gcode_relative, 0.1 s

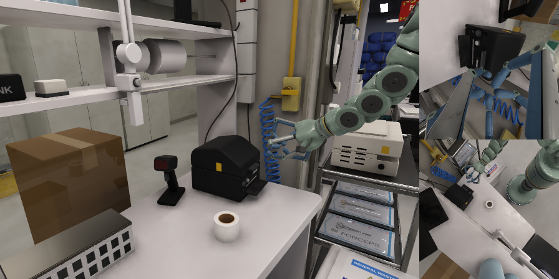R 670 37 1029, 70 44 -56, 70 -25 67, 9, tips 0 0 192, 15 -5 133, 9 13 134, -9 13 133, -15 -5 133. Camera -64 380 1331, 94 -17 -31, -19 -98 -3

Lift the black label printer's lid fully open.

G91 G1 X-0.3 Y0.0 Z-10.3 A0.0 B0.0 C0.0 S9.0
